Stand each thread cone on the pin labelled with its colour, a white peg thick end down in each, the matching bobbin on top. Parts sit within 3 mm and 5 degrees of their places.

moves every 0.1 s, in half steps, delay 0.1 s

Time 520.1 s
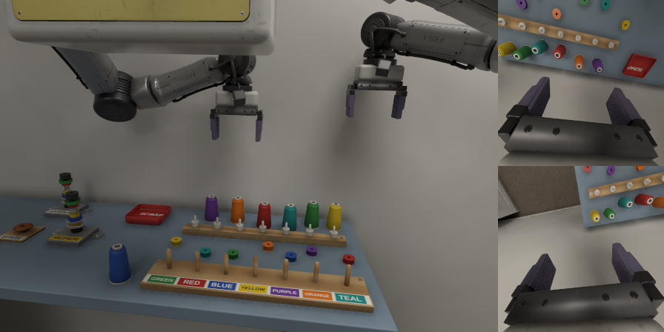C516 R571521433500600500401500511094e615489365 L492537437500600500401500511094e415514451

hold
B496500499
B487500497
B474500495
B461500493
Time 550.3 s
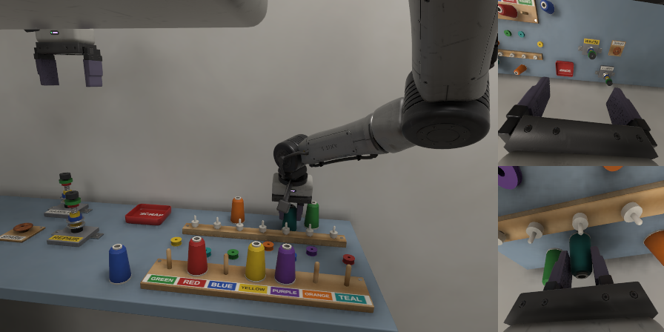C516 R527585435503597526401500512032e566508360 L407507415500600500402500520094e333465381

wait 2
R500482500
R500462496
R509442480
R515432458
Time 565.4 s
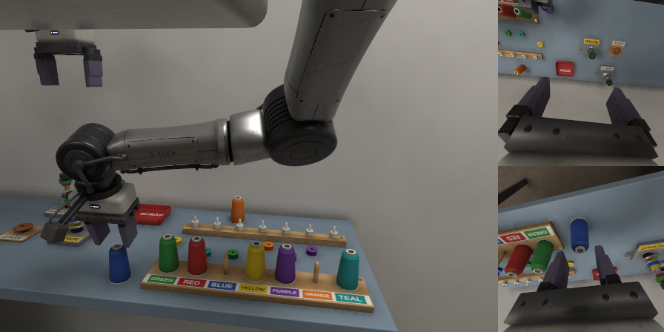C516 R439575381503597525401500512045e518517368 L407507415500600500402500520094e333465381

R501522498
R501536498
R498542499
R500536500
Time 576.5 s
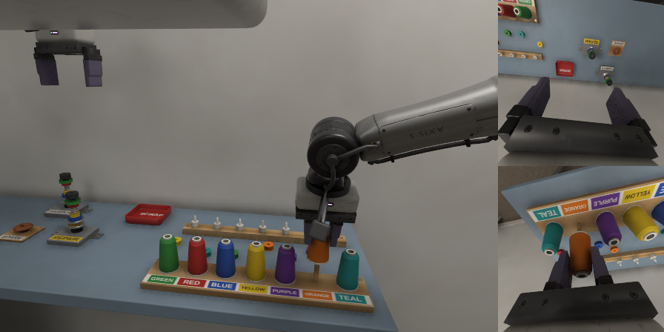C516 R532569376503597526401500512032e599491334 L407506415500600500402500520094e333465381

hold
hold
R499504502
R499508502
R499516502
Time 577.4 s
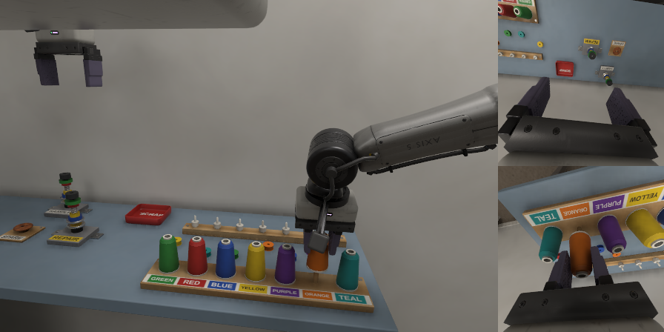C516 R532574377503597526401500512032e598494334 L407507415500600500402500520094e333465381

R500532500
R500524500
R500514500
hold
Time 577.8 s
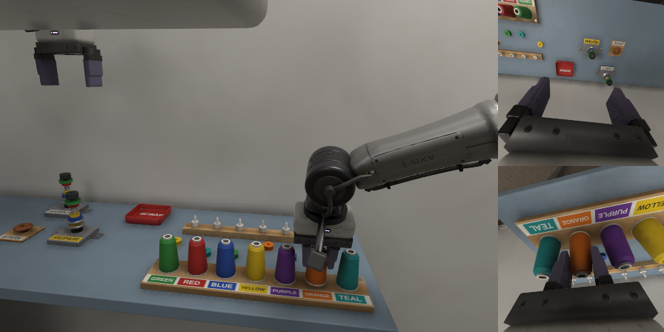C516 R532581377503597526401500512032e596497334 L407506415500600500402500520094e333465381

hold
R500500500
hold
R500500500500500500510
R500500500500500500508
hold
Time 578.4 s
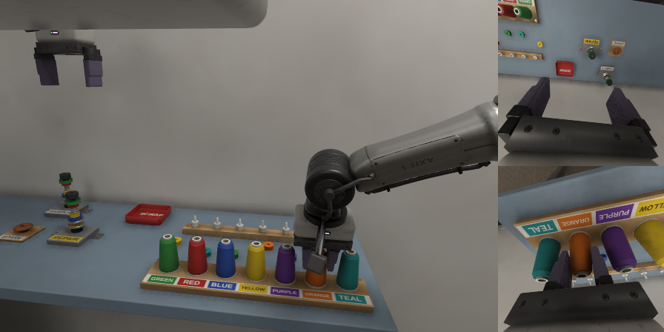C516 R532582377503597526401500512033e596498334 L407507415500600500402500520094e333465381

hold
R500498500
R500484500
R501468503
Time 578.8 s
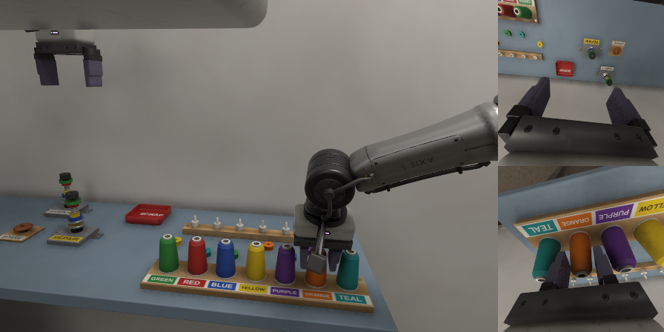C516 R532581377503597526401500512040e596498334 L407507415500600500402500520094e333465381

R506450513496500500500
R512442528490500501500
R525454556487500502500
R536476581485500503489
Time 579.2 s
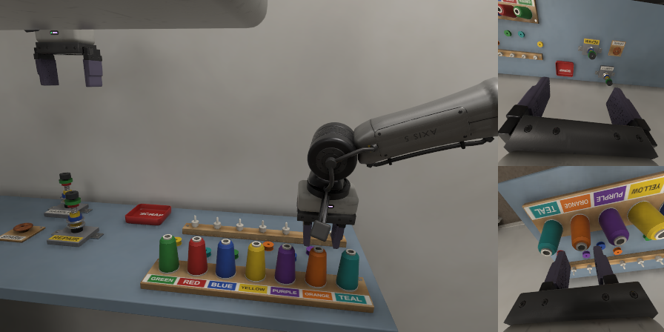C516 R534571381503598522401500512040e598492336 L407507415500600500402500520094e333465381

R542496594483500502500
R543508597483500502500
R543520597483500502500
R541528593486500501500
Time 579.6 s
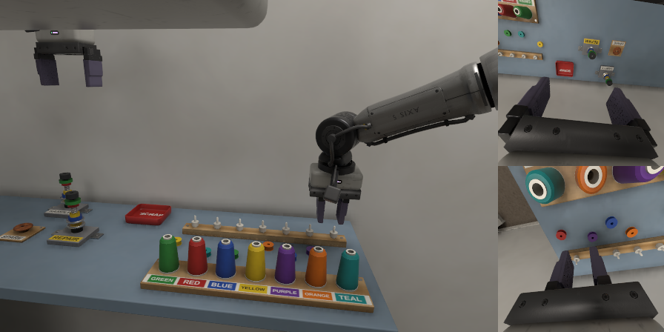C516 R543571401501600509401500512029e596487345 L407507415500600500402500520094e333465381

R536534581487500502500
R531536566490500501500
R520536542
R508530518
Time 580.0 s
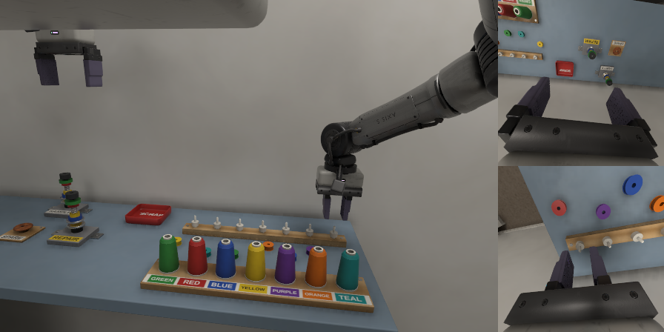C516 R551578418500600500401500512029e587489355 L407506415500600500402500520094e333465381

R503518502
hold
hold
hold
hold
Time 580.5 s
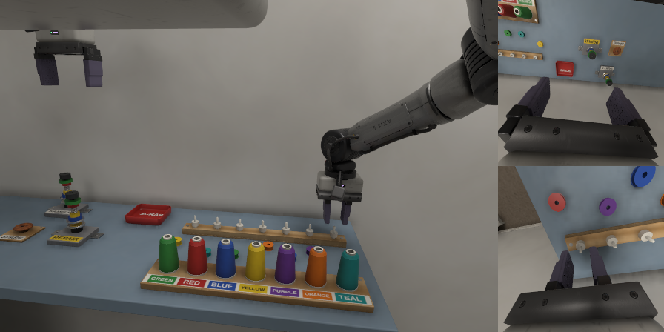C516 R552581419500600500401500512029e584492357 L407506415500600500402500520094e333465381

hold
R500518500
R500536500
R499540497
R498534499500500500483
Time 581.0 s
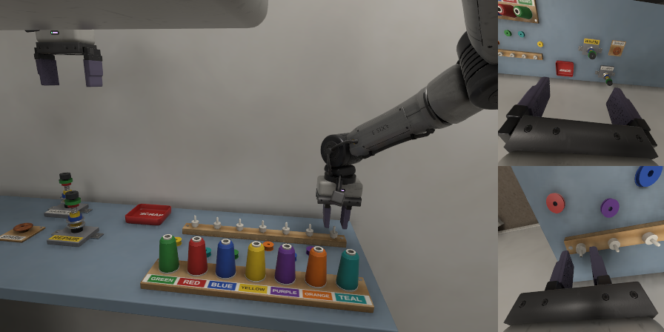C516 R552585419500600500401500512029e582494357 L407507415500600500402500520094e333465381

R500524500
R500512500
hold
hold
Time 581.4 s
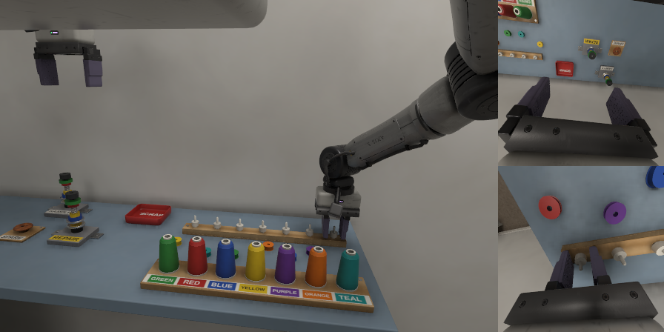C516 R551590418500600500401500512025e580497358 L407506415500600500402500520094e333465381

R500500500
hold
R500500500500500500494
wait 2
R500488500
R500474500
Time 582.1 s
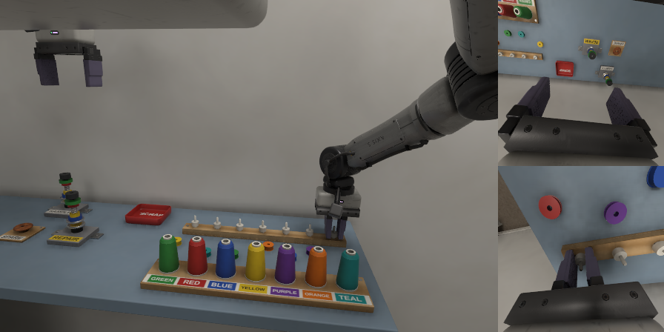C516 R552590419500600500401500512017e580497358 L407507415500600500402500520094e333465381

R502462501
R500456496
R497454477
R496454456
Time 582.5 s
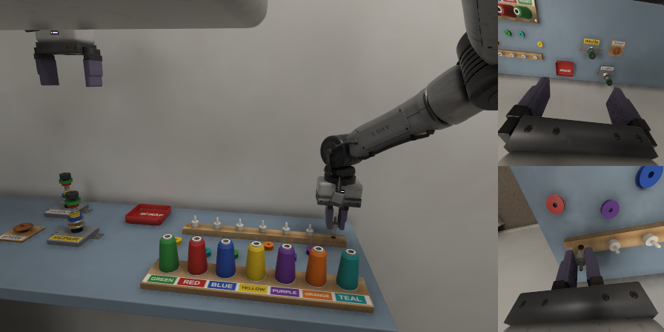C516 R551583418500600500401500512017e583493357 L407506415500600500402500520094e333465381

R494454431e549464464
R491454416
R490458406
R489464403
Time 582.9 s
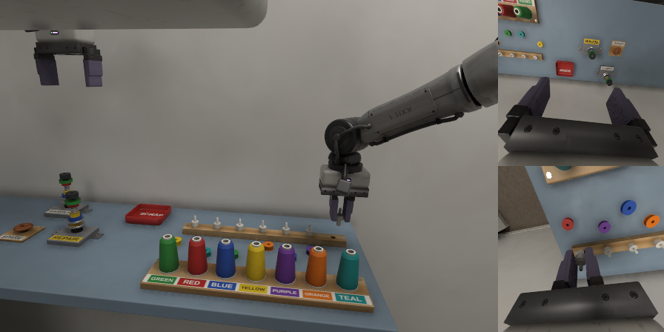C516 R550572405500600501401500512017e594485349 L407506415500600500402500520094e333465381

R489470403
R490474406
R492484419
R492496438
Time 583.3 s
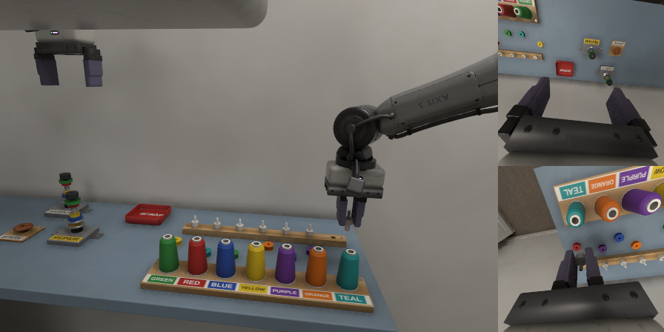C516 R548565384500600501401500512017e602481336 L407506415500600500402500520094e333465381

R493508464
R497514485
R500512496
R500506500
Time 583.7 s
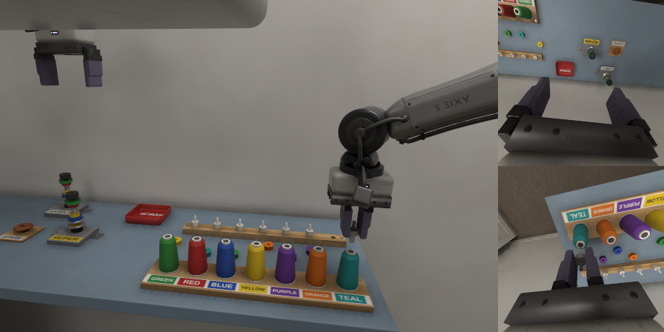C516 R546566375500600500401500512017e604482331 L407507415500600500402500520094e333465381

hold
hold
hold
R500510500
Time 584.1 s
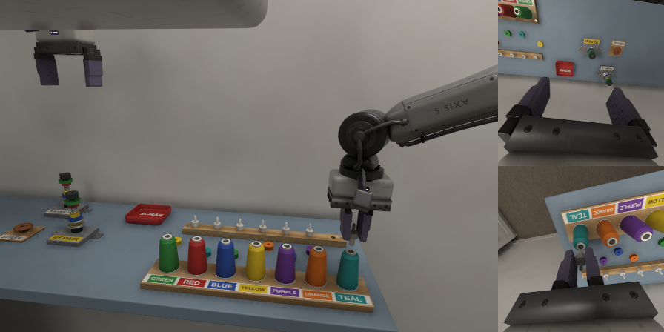C516 R546567375500600500401500512017e604482331 L407506415500600500402500520094e333465381

R500520500
R501522498
R501518498
R500518500
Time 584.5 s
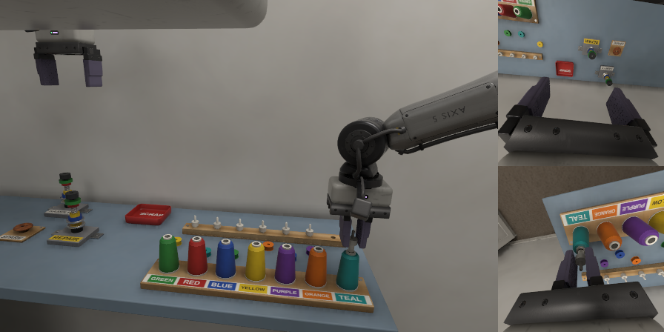C516 R546571375500600500401500512017e603484332 L407506415500600500402500520094e333465381

R500518500
R500514500
R500508500
R500504500
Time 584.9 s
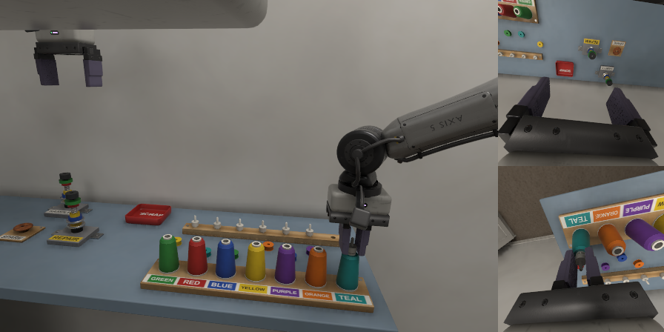C516 R546574375500600500401500512017e602485332 L407507415500600500402500520094e333465381

hold
hold
R500500500498500499510
R500500500498500499509
R500500500500500500500
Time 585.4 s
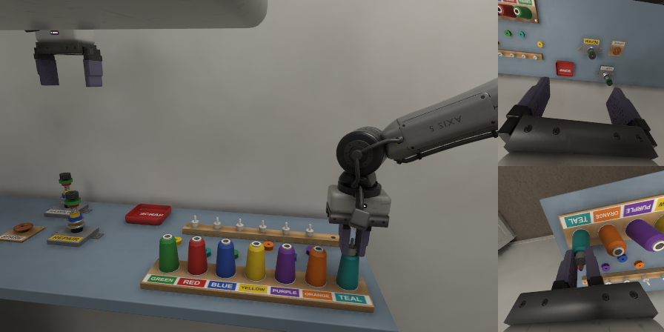C516 R546574375500600499401500512017e602486333 L407507415500600500402500520094e333465381

hold
hold
hold
R500494500
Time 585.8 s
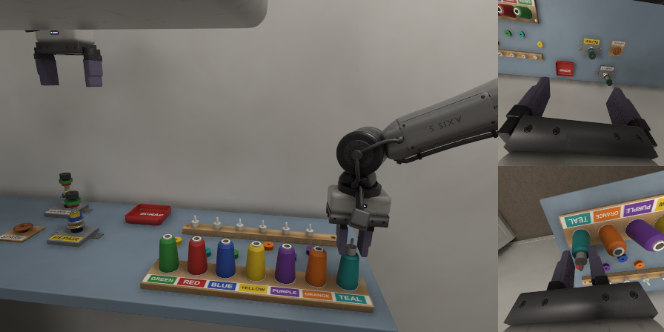C516 R546574375500600500401500512026e602486333 L407507415500600500402500520094e333465381

R499480502
R497472517
R493470540
R487480566
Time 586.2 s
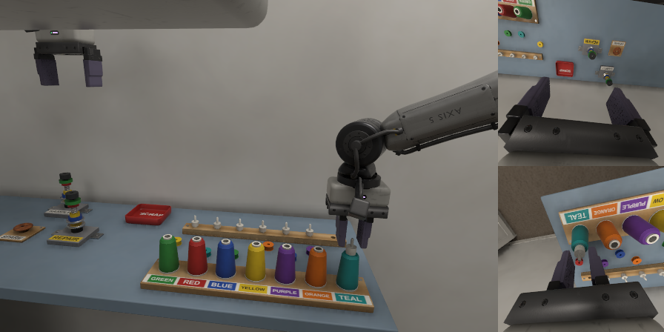C516 R546570377500600500401500512026e603484333 L407507415500600500402500520094e333465381

R482496587e468502563
R479510596500500500503
R479516599
R481524596
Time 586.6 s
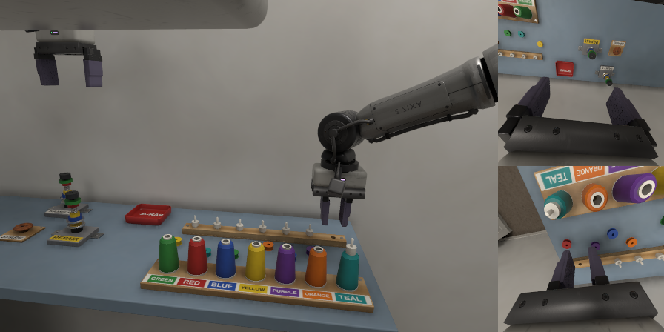C516 R542570396500600499401500512026e596485345 L407506415500600500402500520094e333465381

R481528593
R483532585
R485534570
R491532548
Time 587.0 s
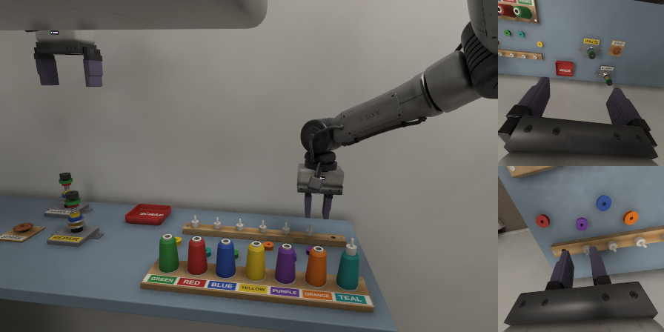C516 R538576415500600499401500512029e584490358 L407506415500600500402500520094e333465381

R495528525
R499520509
hold
R500502500
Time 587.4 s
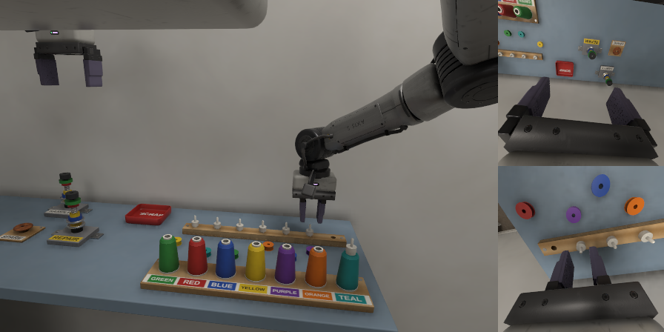C516 R537581420500600499401500512029e577493362 L407506415500600500402500520094e333465381

hold
hold
R500518500
R500534500
R499540497
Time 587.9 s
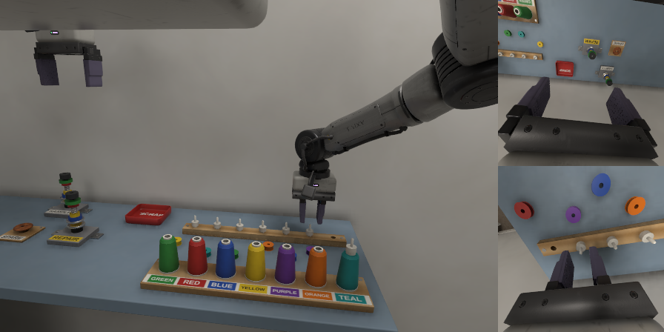C516 R538582420500600500401500512029e577494362 L407506415500600500402500520094e333465381

R500534500502500501483
R500522500
R500510500
hold
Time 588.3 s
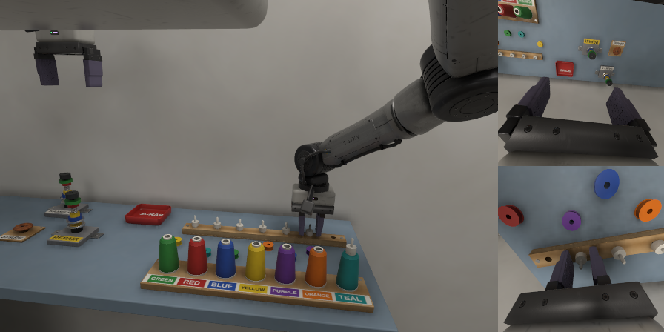C516 R537590420500600500401500512029e574498362 L407507415500600500402500520094e333465381

hold
R500500500
hold
R500500500500500500494
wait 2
R500488500
